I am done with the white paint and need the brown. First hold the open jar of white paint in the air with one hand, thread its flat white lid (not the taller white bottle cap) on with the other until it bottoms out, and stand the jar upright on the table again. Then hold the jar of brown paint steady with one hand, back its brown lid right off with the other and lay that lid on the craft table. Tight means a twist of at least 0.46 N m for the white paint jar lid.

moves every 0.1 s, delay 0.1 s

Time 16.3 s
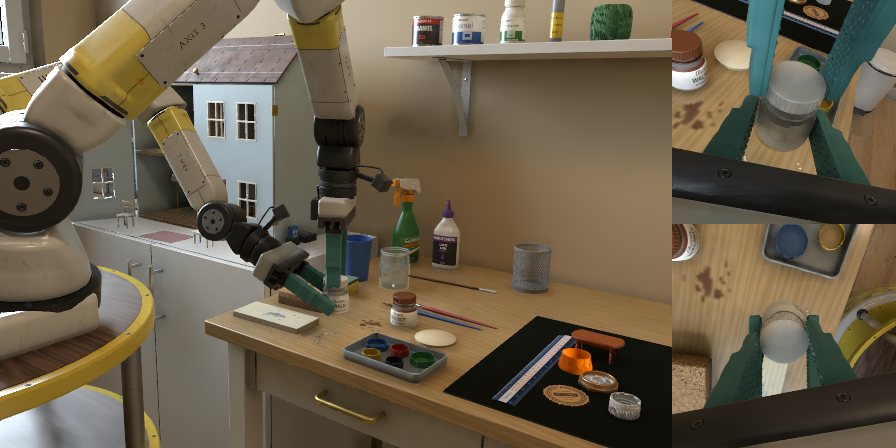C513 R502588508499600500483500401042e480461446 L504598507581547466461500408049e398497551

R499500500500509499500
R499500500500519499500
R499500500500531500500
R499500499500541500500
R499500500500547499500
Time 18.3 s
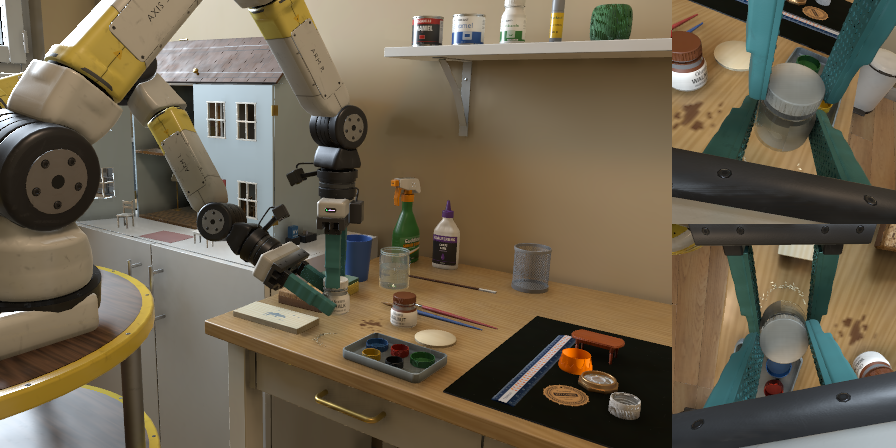C513 R502588508500600500537500593042e456454471 L504598507582546466461500408049e398497551

R499501500500552499500
R500500499500552499500
R499500499500549499500
R499501499499545499500e490506515
R500501499499538499500e492506513
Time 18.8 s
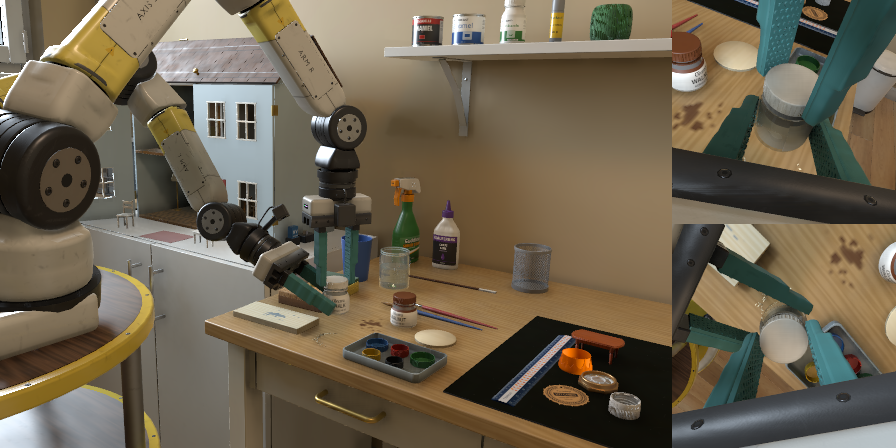C513 R502588508500600500598500522042e449456479 L504598507582546466461500408049e398497551

R500500499500531499500e493506513
R500500500500524499500
R499500500500519499500
R500500500500513499500
hold
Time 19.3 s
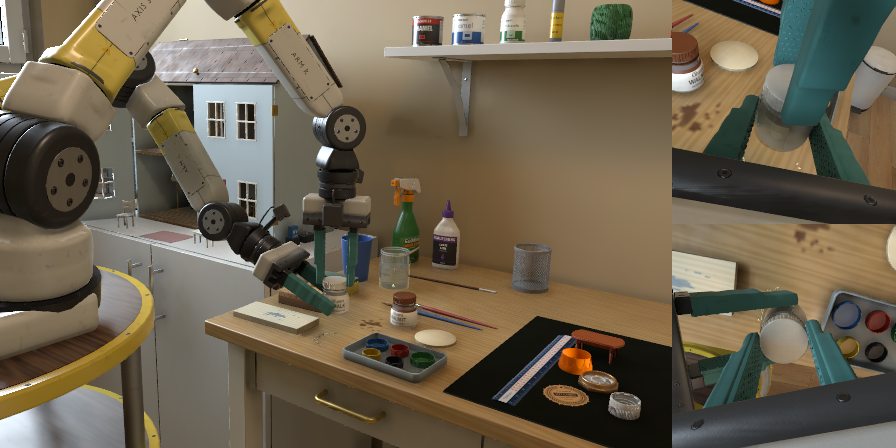C513 R502588508500600500598500478042e446457482 L504598507581546463459500409049e396499552

hold
hold
R500500500500502499500
R500500500500500499511
hold
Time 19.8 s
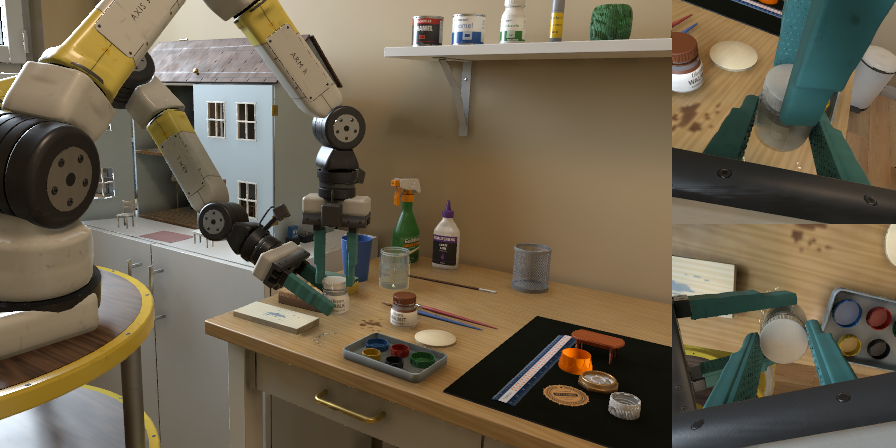C513 R502588508500600499598500479042e446457482 L504598507581546464459500409049e397498552

R500500499
R500500499500502499500
R499498499 L499501499
R500489500 L499510499
R504481503500500500505 L499519499
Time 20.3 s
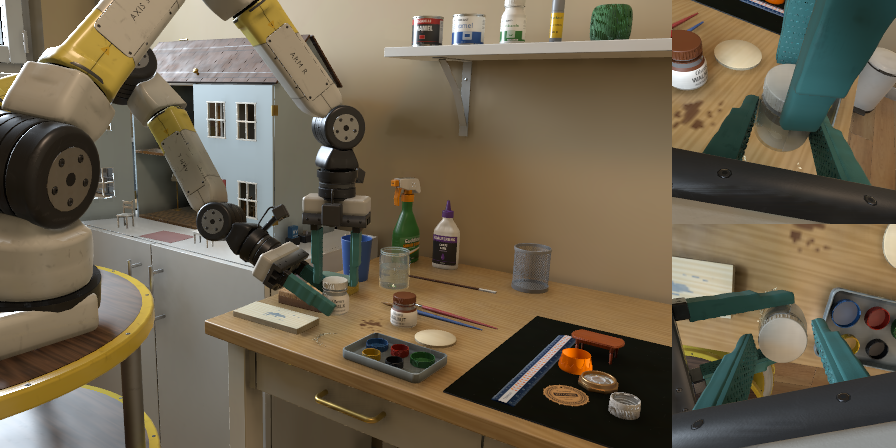C513 R503587508500600499598499478053e446456482 L504600507581547466461500408049e399498551

R517483511500498500500 L499524499
R531490519500496500500 L498525500e506524504
R540496525500494500500 L499519500e503520504
R544499527500494500500 L499512500e502513502
R544500527501495500500 L499505499e501507501
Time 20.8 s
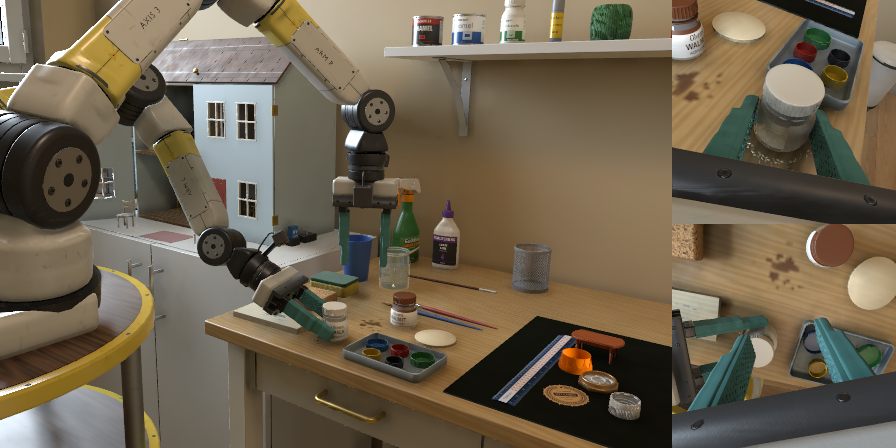C513 R520582520500600499599500486058e454465487 L504612507582547466461500408049e401508552

R541500525501495499500 Le500503501
R531500519501496499500
R520500513501497500500
R510499506
hold
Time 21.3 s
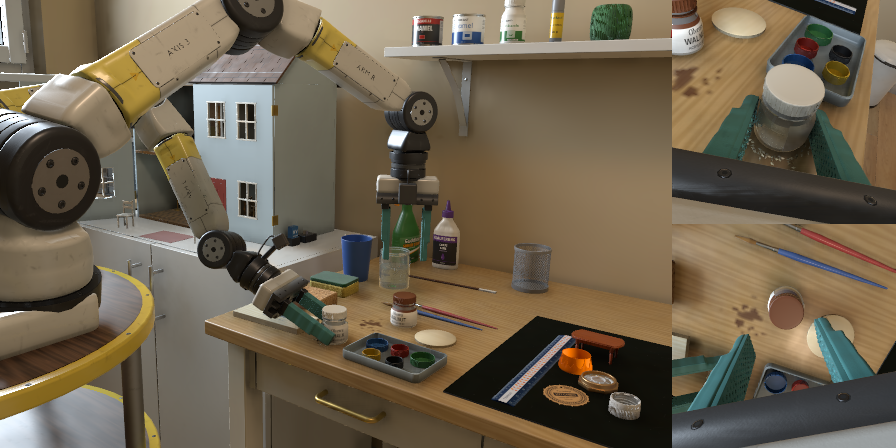C513 R535582529500600500600500492058e464477490 L504612507581547466461500408049e402508552

hold
hold
hold
hold
L499499499500500500531
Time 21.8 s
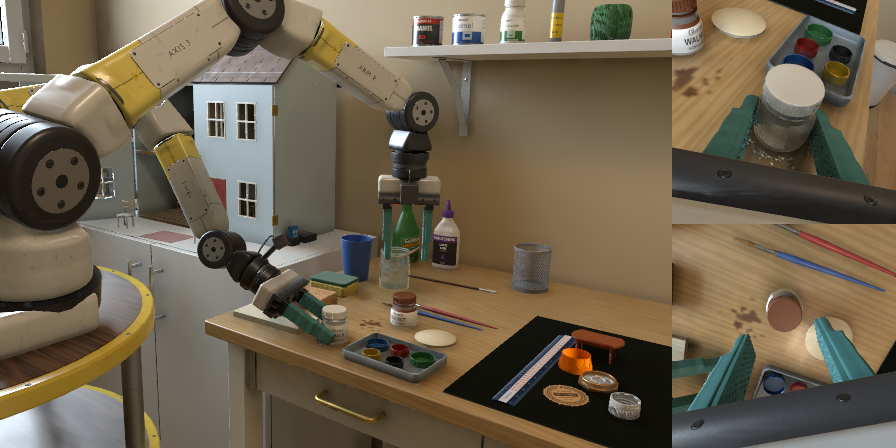C513 R535582529500600500600500492058e464477490 L504612507581547466461500408049e402508552

hold
hold
L499499500
hold
hold
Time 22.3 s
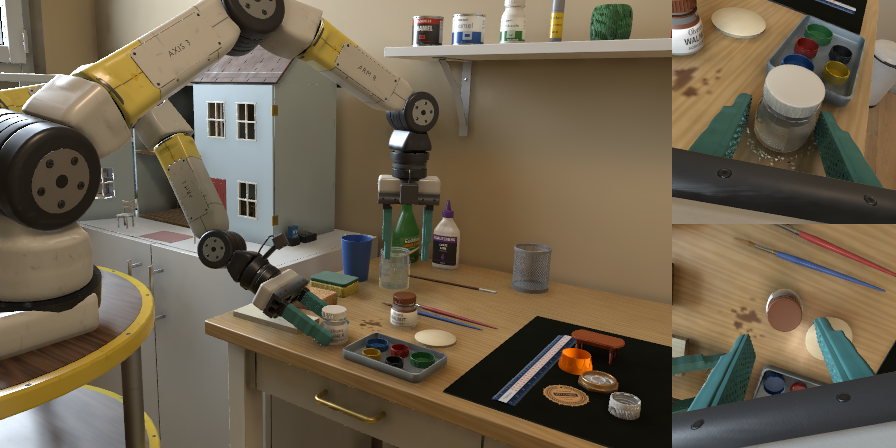C513 R535582529500600500600500492058e464477490 L504612507581547466461500408080e401508552

hold
hold
L498497500
L493488501
L489479504
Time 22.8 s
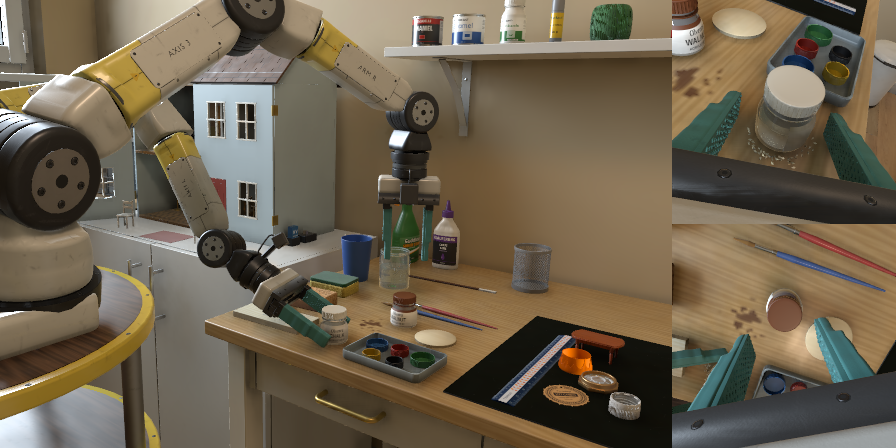C513 R535582529500600500600500492058e464477490 L503610508581547466462500408080e400506552

L486471507
L489468510500499500490e479476504
L499471516500498500500e482483504
L511478522500497500500e488493504
L524484528500496500500e495504504
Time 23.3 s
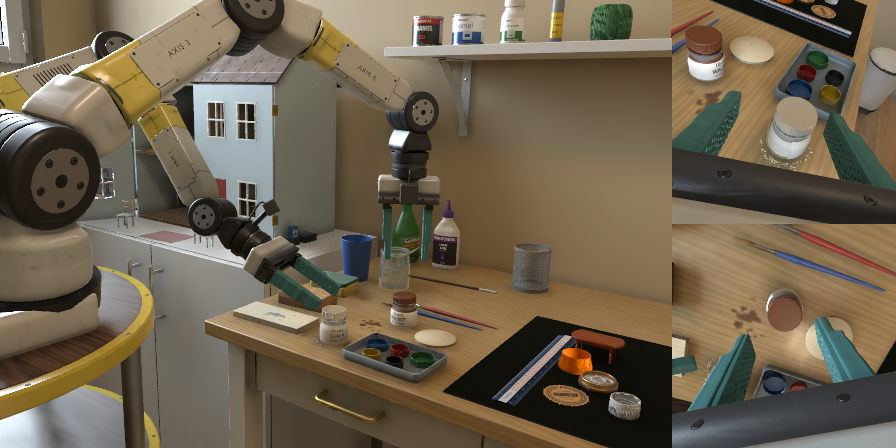C513 R535582529500600500600500492058e464477490 L501595516582547468464500407070e391495553

L532488532501495499500e501512504
L535492532501495499500e506517503
L534497526500495500500e511520501
R500499499 L532505516500495500500e517522498
L528511508e520523496
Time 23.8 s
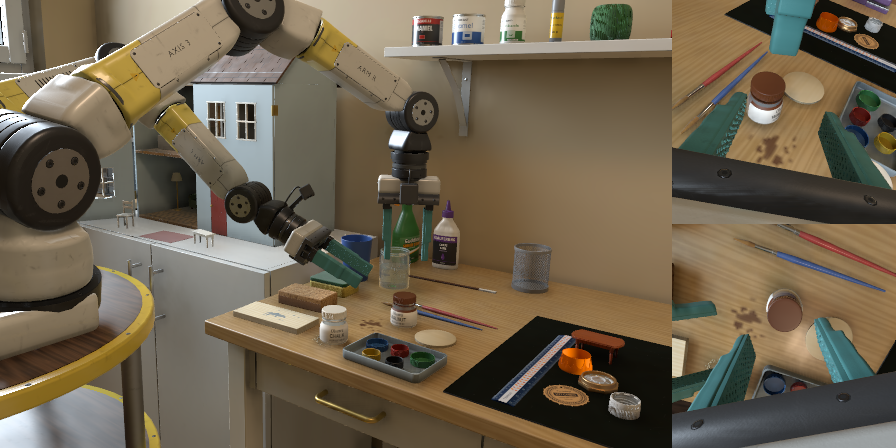C513 R535582529500600500600500492058e464477490 L520593531585547476473500404070e395503554

L522512500500498500500e519520494
L514511498500498500500e514514495
L506505497e508508497
hold
R498499500 L498499499
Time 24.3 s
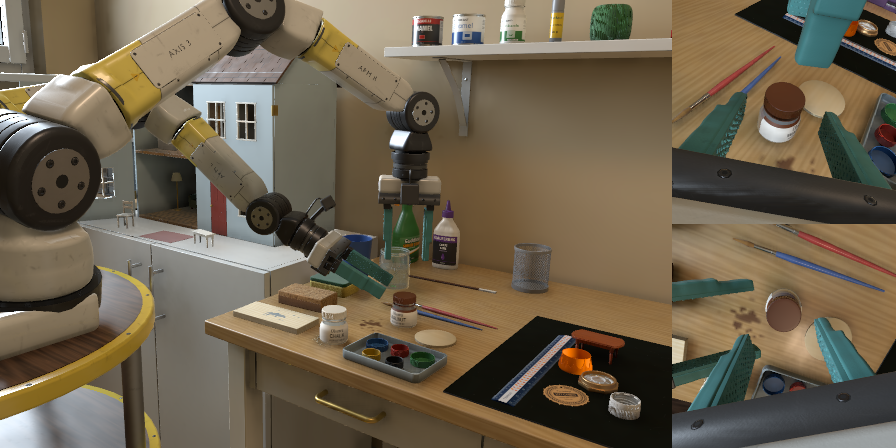C513 R535582529500600500600500492058e464477490 L527597532585547478475500403070e401508552

hold
R499502500 L500502498
R499511499 L504508497
R499520499 L508514496
R499526500 L511520496
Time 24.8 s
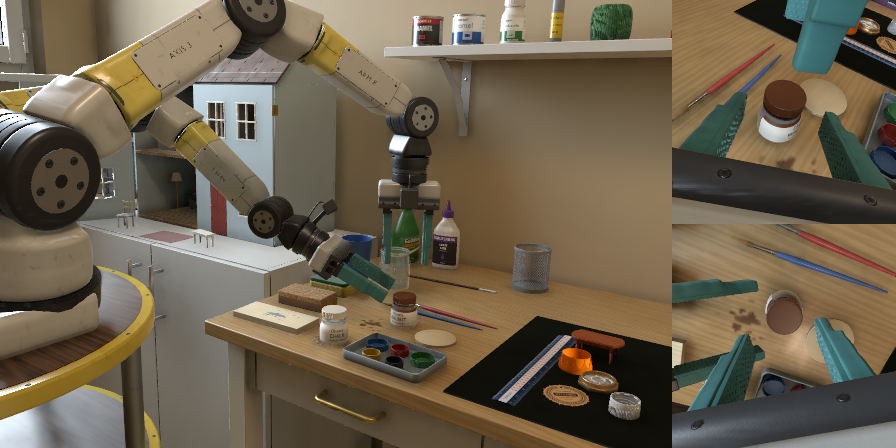C513 R535587529500600500600500492058e465479491 L529601531585547478475500403070e404512552

R500527500 L513522495
R500525500 L512518495500500499500
R499521499 L511513495
R498517499 L510510496
R499512500 L508507496
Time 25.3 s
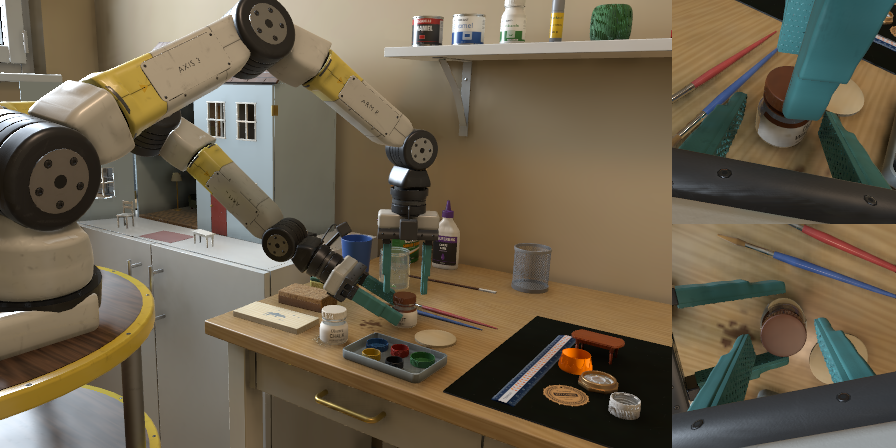C513 R535601529500600500600500492058e468486494 L536611529586547477474500403070e410523549

R499505500 L503503498
hold
hold
R499499500500500500460 L498499499500500500460
R499499500500500500460 L498499499500500500460
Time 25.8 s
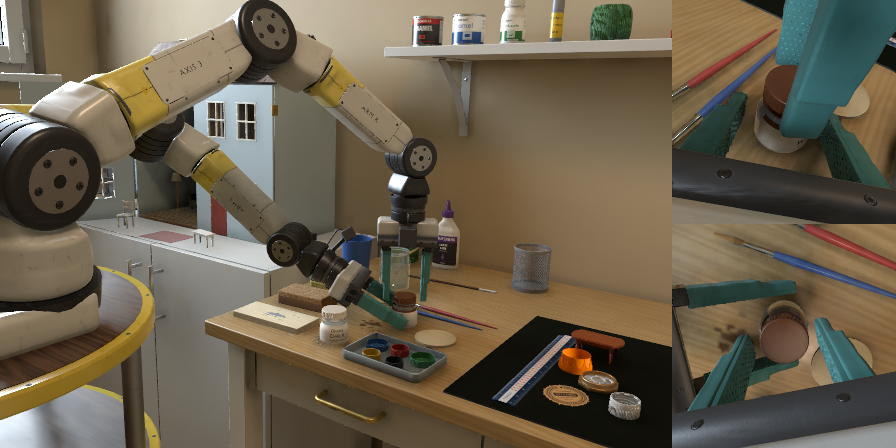C513 R535602529500600500600500492058e468487494 L538612529585547477474500403070e411524548

R499499499500500500460 L498499499500499500460
hold
R499499499500500499460
R499499500500500499490 L499499498501500500460
R499499499500500500490 L499499499501500500490
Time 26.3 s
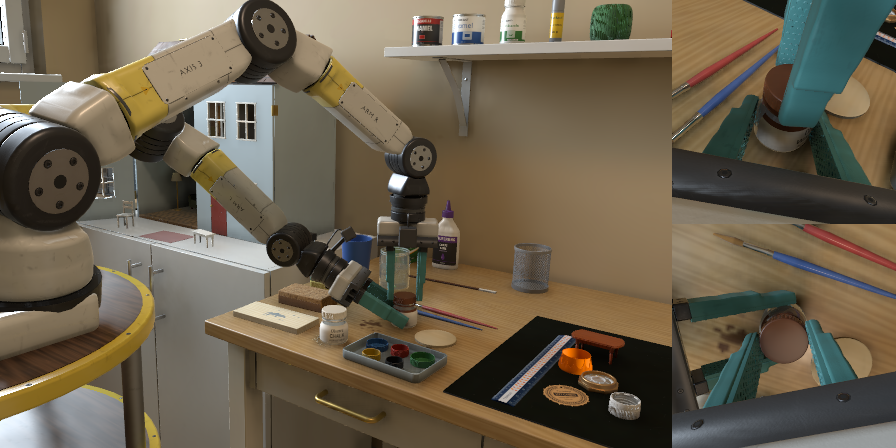C513 R535602529500600500600500492042e468487494 L537612529586547478475500403049e411524548

R499499499500500500490 L499499498500501500490
L498499499500500500490
L498499499
hold
hold
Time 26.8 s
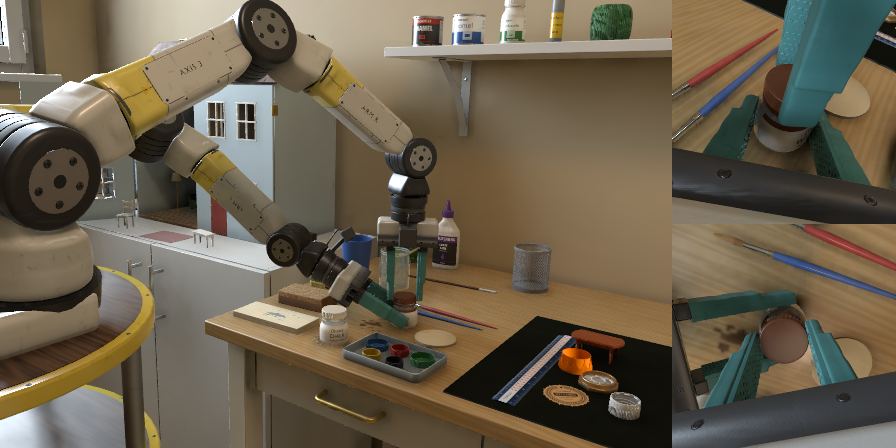C513 R535602529500600500600500492042e468487494 L538612529586547478475500403049e411524548

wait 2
R499499500500493500500
R499499500500484500500
R498499498499471500500
R497499498499459500500
R497499498499450500500
